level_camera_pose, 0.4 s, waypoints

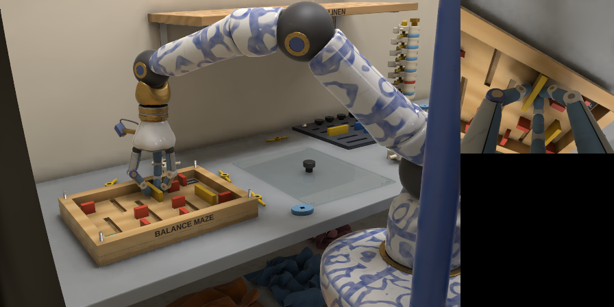R -171 395 975, -5 100 -3, 85 6 52, 9, tips 0 -18 147, 9 6 144, -6 7 146. Base. Camera 433, -1 32 95, 100 3 0
R457599494495600497585506552009t500500500i500500500m500500500 B500500500

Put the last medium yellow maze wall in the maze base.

R457596494495600497585506552018t500497500i505502500m492504500
